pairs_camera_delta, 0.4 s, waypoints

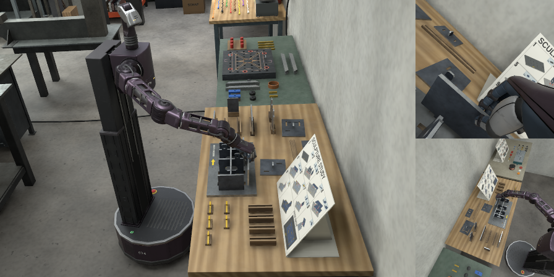R 179 93 1856, 13 82 56, 99 -8 -11, 0, tips 13 33 103, 19 46 105, 5 46 105, -8 34 52, -17 32 46. Base. Camera 1246, -7 -83 -56

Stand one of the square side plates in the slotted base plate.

position x=+1 y=+9 z=+8 rotation rx=-0.2 ry=+0.1 rz=-0.1 thumb thumb_x=+7 thumb_y=+39 thumb_z=-29 index index_x=-4 index_y=-21 index_z=-12 middle middle_x=-1 middle_y=-20 middle_z=-13 ring ring_x=+0 ring_y=+0 ring_z=+1 little little_x=+0 little_y=+0 little_z=+0 | base forward=+0 left=+0 turn_left=+0.0
